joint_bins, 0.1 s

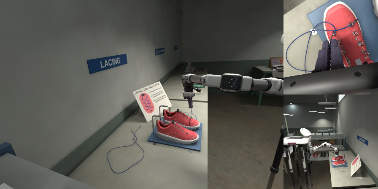R joints -39 102 97 93 75 92 -37, 747 -51 168, -15 9 -98, 28 96 5, 4. Torso joints 677. Base. Camera 659 1025 639, 40 -86 -32, -92 -39 -9

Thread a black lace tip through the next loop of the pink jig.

121 126 127 129 123 120 103 0 128 128 128 128
